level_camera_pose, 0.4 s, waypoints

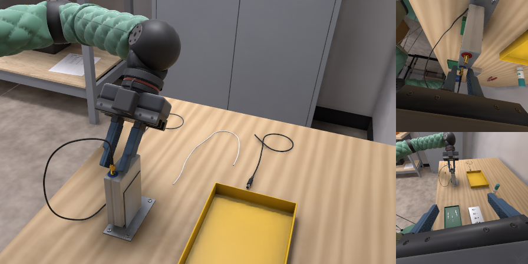R -232 256 137, 41 46 79, 91 -21 -35, 110. L -110 420 533, -25 72 -65, 93 0 -36, 22. Camera 553, 3 55 83, 100 -6 0
R442564284541546579591479465110 L472605383475572435593500464022

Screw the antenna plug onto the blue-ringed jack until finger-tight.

L472604381486592464586493450022
